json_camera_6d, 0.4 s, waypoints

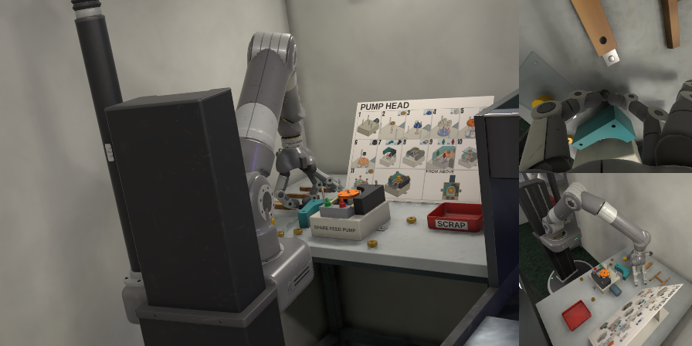R 122 92 1941, 16 96 23, 91 -23 35, 8, tips 0 -18 159, 30 125 157, 0 13 161, -30 126 156. Camera 597, -16 -96 -24
{"arm": {"position": [0.122, 0.092, 1.941], "rotation": [-0.389, -0.154, 0.908, 0.907, -0.234, 0.349], "gripper": 0.008, "thumb": [0.000, -0.018, 0.159], "index": [0.030, 0.125, 0.157], "middle": [0.000, 0.013, 0.161], "ring": [-0.030, 0.126, 0.156]}}

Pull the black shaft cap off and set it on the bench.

{"arm": {"position": [0.125, 0.109, 1.945], "rotation": [-0.380, -0.162, 0.911, 0.911, -0.233, 0.339], "gripper": 0.000, "thumb": [0.000, 0.004, 0.143], "index": [0.030, 0.125, 0.157], "middle": [0.000, -0.021, 0.134], "ring": [-0.030, 0.127, 0.155]}}
